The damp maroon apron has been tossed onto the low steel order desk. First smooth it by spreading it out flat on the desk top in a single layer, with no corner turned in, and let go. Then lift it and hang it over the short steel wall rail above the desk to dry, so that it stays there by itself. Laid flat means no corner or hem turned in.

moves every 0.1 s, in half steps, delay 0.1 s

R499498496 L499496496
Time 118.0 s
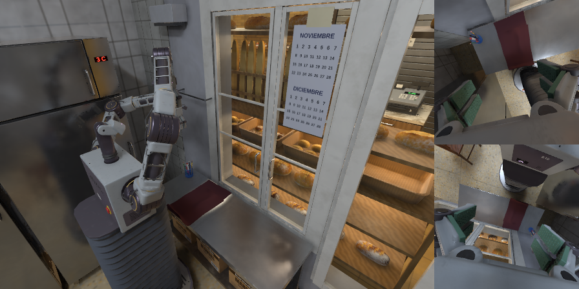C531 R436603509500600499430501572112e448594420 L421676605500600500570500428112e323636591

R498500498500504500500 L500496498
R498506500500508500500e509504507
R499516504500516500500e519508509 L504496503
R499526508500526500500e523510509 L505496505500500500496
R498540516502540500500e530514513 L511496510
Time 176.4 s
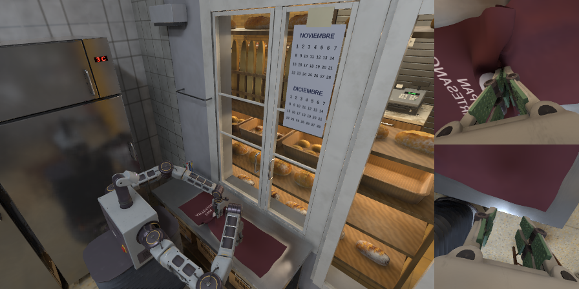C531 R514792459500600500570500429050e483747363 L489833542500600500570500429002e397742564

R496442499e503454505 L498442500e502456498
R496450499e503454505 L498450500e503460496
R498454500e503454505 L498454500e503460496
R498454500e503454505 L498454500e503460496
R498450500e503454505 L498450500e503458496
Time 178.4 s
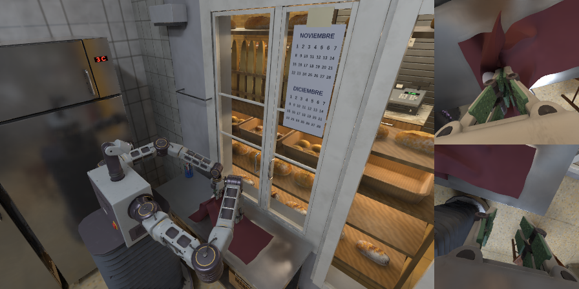C531 R514744459500600500570500429050e483698363 L489785542500600500570500429002e396693565

R498454500e503456505 L498454500e505462495
R496454499e503456505 L496454499e503462496
R496452499e503456505 L496454499e503462496
R496452501e503454505 L498452500e503462496
R496452501e503454505 L498450500e505460497
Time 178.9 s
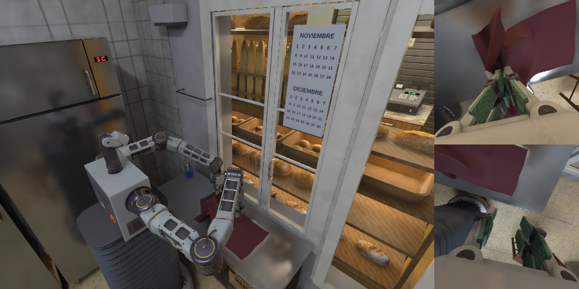C531 R514732459500600500570500429050e483687363 L489773542500600500570500429002e396681565

R498452500e503454505 L496452499e505460497
R498452500e503454505 L496452499e503460496
R496452499e503454505 L496452499e503460496
R496450499e503452505 L498448500e503458496
R496450499e503452505 L498450502e505458495
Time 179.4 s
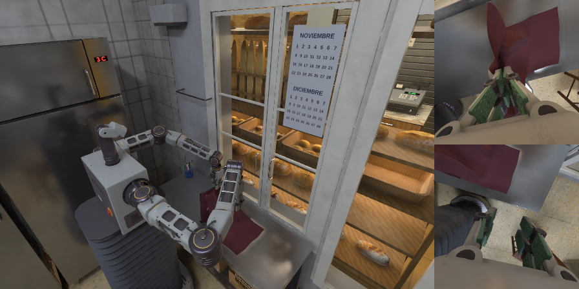C531 R514722459500600500570500429050e483677363 L489762542500600500570500429002e396672565

R496450499e503452505 L496450501e505458495
R496452501e503452505 L496452499e505460495
R498458500e503452505 L496458499e505464495
R498466500e503458505 L496466499e505470493
R496474499e503472505 L496474499e505480495
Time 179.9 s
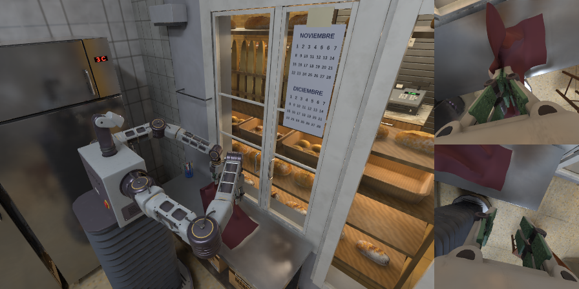C531 R514711459500600500570500429050e483665363 L489751542500600500570500429002e396660564

R496482501e503484505 L498482500e505490495
R496488499 L498488500
hold
L496494499
hold
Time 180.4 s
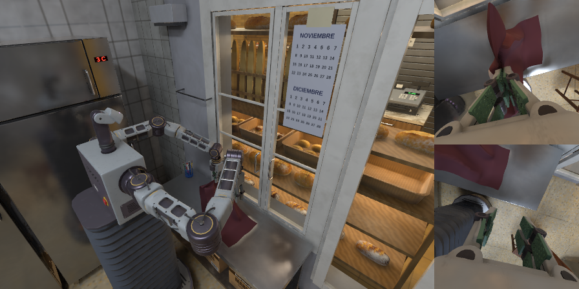C531 R514708459500600500570500429050e483661363 L489749542500600500570500429002e397656564

hold
hold
hold
hold
hold
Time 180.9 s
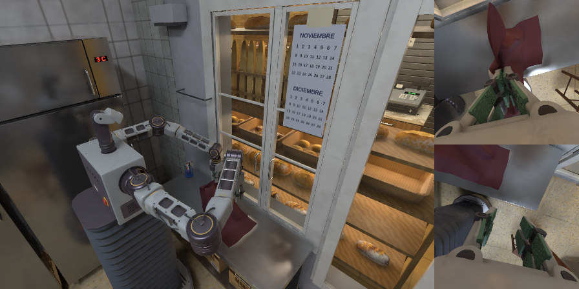C531 R514708459500600500570500429050e483661363 L489749542500600500570500429002e397656564

hold
L496488501500502498500
L496480501500506498500
L493464505500510500500
L493450507500516500500
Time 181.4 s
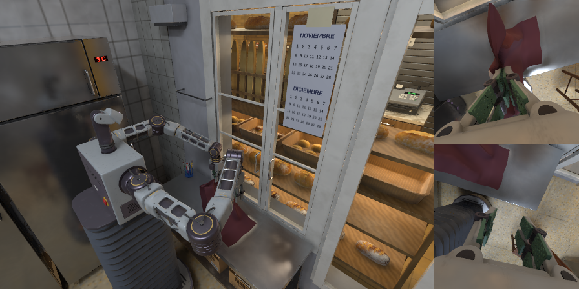C531 R514708459500600500570500429050e483661363 L489745542500600500567500426002e396654565

L492430511500522500500
L490414513500528500500e487462508
L487400516500532500500e484458510
L489392517500534500500e483458508
L487388516500534502500e483462506
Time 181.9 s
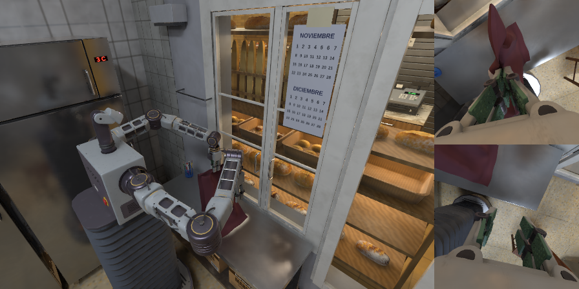C531 R514708459500600500570500429050e483661363 L487726546501600500549500413002e392646568

L487388516500536502500e486462502
L489388519500536500500e486462500
L487390520500536500500e486462498
L484390524502536500500
L482388528506536499500
